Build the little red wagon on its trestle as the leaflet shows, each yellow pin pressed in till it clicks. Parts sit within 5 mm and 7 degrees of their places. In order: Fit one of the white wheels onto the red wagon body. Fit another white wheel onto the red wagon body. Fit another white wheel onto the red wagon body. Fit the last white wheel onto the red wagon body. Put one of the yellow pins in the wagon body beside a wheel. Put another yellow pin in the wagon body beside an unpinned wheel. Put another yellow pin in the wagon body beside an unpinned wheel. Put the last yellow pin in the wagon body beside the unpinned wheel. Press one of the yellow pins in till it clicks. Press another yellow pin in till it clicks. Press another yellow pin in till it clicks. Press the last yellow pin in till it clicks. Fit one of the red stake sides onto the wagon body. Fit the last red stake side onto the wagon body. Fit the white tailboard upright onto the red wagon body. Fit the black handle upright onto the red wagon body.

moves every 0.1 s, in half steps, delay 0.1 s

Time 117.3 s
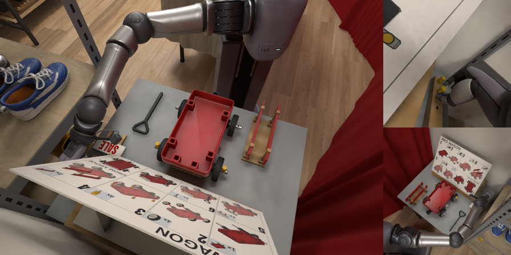C559 R419656295493595470443471423008t513525605i513555606m505536563r491534556e458609397

Rt500505500i501493500
Rt500501500i501496500
Rt500505498i500494498m500500499r500500499
R502500501t501509497i501491496m500500497r500500497
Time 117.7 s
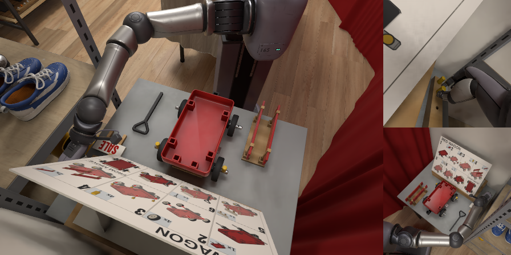C559 R419656295493595470443471423003t513527605i513551606m505537563r491534556e458609397

Rt501513495i502489495
Rt501512496i502490496m500500497r500500498
Rt501512496i502489496m500500497r500500498
Rr500500498
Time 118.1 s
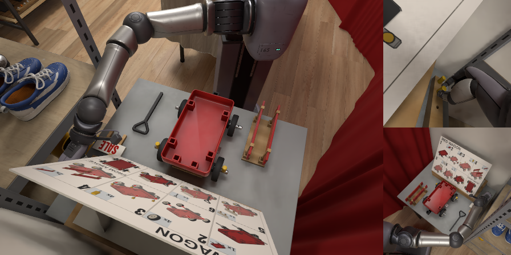C559 R419656295493595470443472423002t513529604i514549605m505537559r491534552e458609397

Rm500500497r500500498
hold
Rm500500497r500501498
hold
R502496501
R502490501m500501498r500501498
R502480501
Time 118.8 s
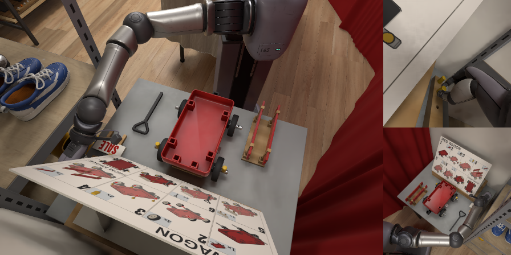C559 R419656295493595470443472423002t513529604i514549605m505537554r491535549e458609397

R502470501
R504454501
R504438501
R504424501
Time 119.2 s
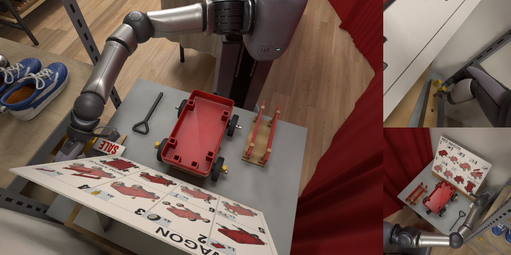C559 R419650295493595470443471423002t513529604i514549605m505538553r491536547e458609398

R501412502
R502412501
R502428501
R502452501
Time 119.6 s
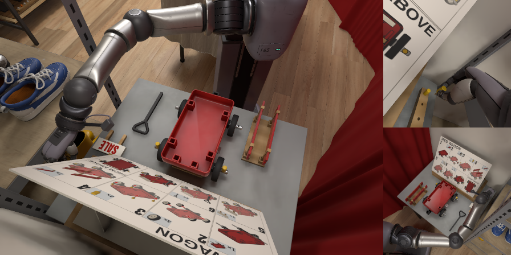C559 R419637295493595470443471423002t513529604i514549605m505538553r491536547e458608398

hold
R502488501t502512496r500501499
hold
hold
